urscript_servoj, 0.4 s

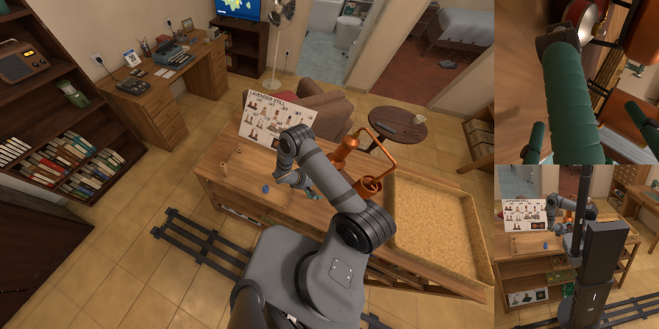R joints 10 -64 76 111 -91 65 21, 520 -3 861, 46 -71 -53, 87 24 43, 128. Torso joints 840. Base. Camera 2 199 1660, 48 23 -85, 43 -90 0
servoj([0.1799, -1.1233, 1.3264, 1.9460, -1.5849, 1.1332, 0.3706])
rq_move(0)
set_torso([0.840])
set_base([0.000, 0.000, 0.0000])

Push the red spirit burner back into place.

servoj([0.2296, -1.0756, 1.3262, 1.9113, -1.6684, 1.1560, 0.3269])
